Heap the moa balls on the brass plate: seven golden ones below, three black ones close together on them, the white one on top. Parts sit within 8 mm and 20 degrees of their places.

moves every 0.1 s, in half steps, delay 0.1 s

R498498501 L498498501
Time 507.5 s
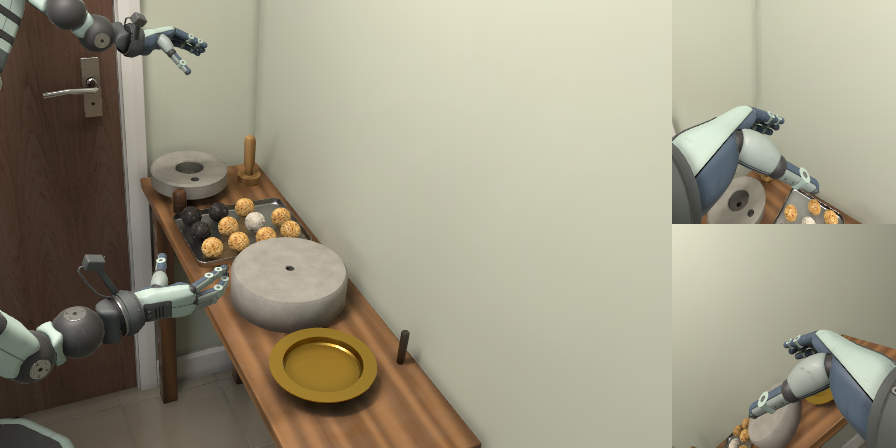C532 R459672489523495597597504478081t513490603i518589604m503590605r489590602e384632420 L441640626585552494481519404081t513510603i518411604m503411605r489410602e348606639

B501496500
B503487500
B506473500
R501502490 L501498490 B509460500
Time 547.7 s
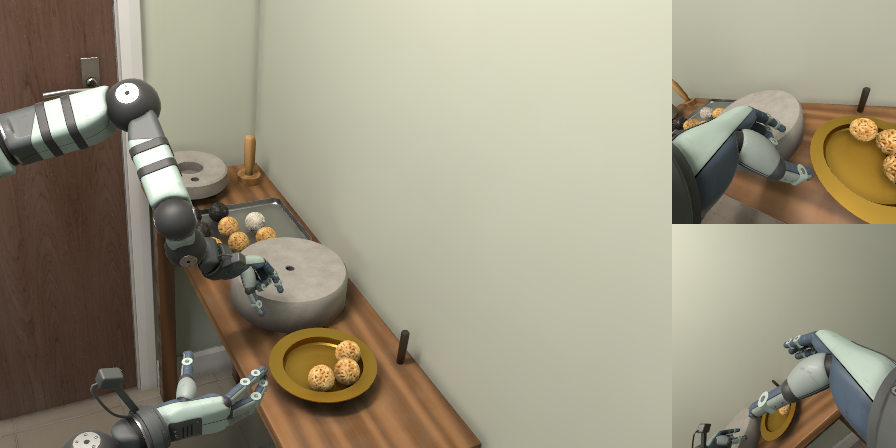C532 R477672434523495597597504478081t513490603i518589604m503590605r489590602e401632365 L483715535555581480464501407042t513498605i512424605m505463562r492466555e423633555

L436498597503486503500e470466540
L436500597503484503500
L436504597503484503500e469482545
L436506598503484503500e466480542
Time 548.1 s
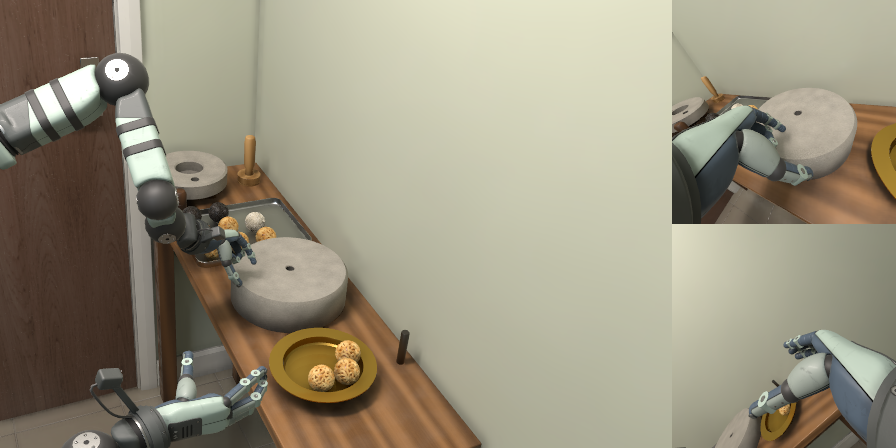C532 R477672434523495597597504478081t513490603i518589604m503590605r489590602e402632365 L470715555555582488474503403042t513498605i512424605m505463562r492466555e416627564

L438506599503484503500
L438510597503486503500
L439514600503486503500
L442518598501488502500
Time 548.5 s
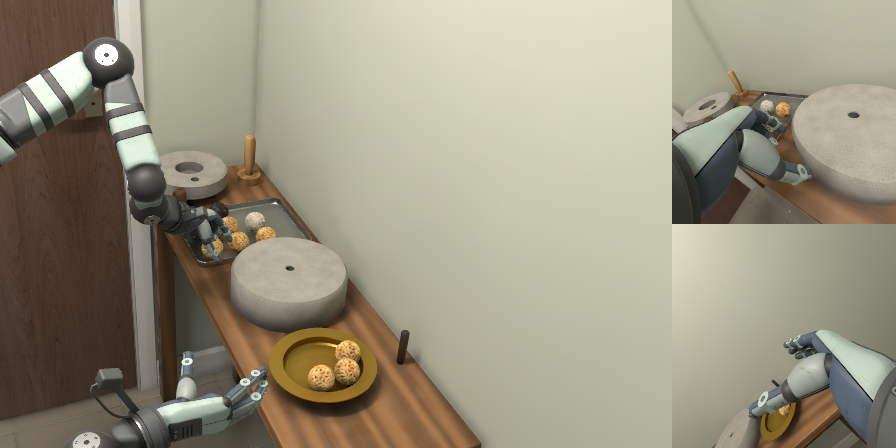C532 R477672434523495597597504478081t513490603i518589604m503590605r489590602e401632365 L459717574555584494483504402042t513498605i512424605m505463562r492466555e407626576

L444520597501488502500
L447526593501490502500
L457530580502492501500
L470532564502494501500
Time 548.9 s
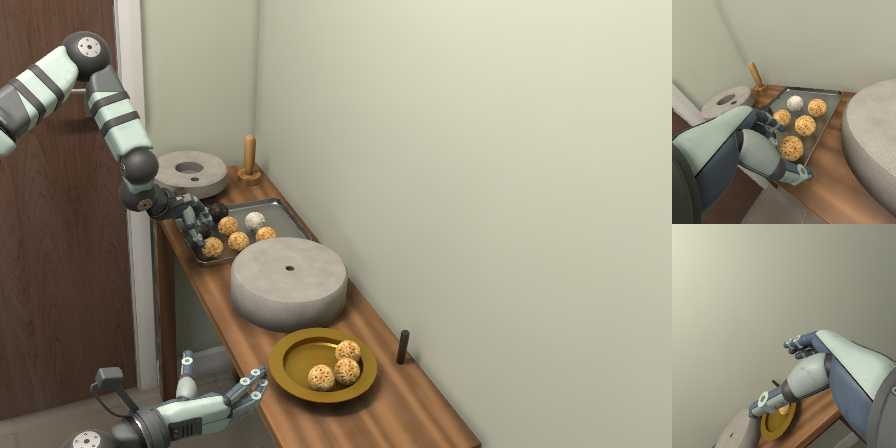C532 R477672435523495597597504478081t513490603i518589604m503590605r489590602e402632365 L449723593554584499490505401042t513498605i512424605m505463562r492466555e392630591

L484530541
L496524522e490522514
L500514508e501514504
Le502506501
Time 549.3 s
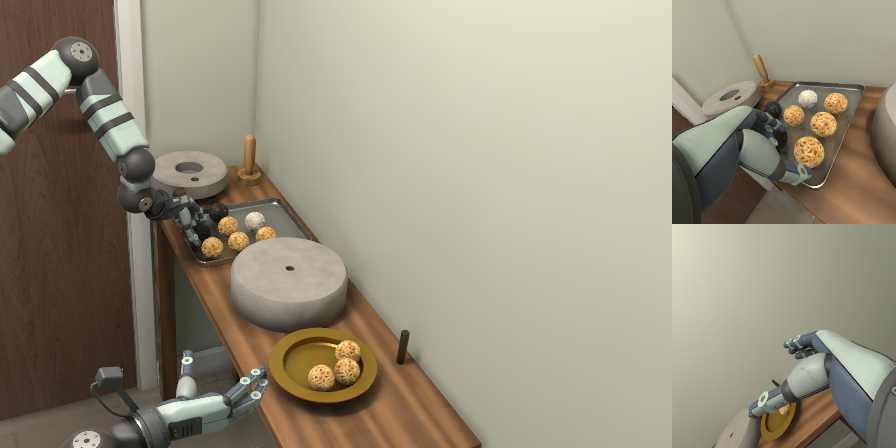C532 R477672435523495597597504477081t513490603i518589604m503590605r489590602e402632365 L447728599553584500491505401042t513498605i512424605m505463562r492466555e388635595

hold
L498498499
hold
L500502500i500501500
L508516500t499497500i500504500
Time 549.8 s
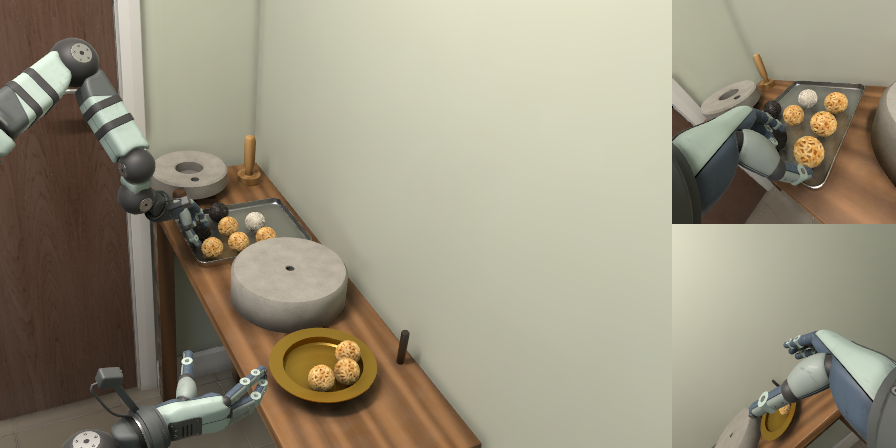C532 R477672435523495597597504477081t513490603i518589604m503590605r489590602e401632365 L447728599554584500491505401042t513498605i512424605m505463562r492466555e388635595

L516528502501500502500
L516530502t500497500i501504500
L514524502t500498500i500504500
L508516500t500498500i500504500
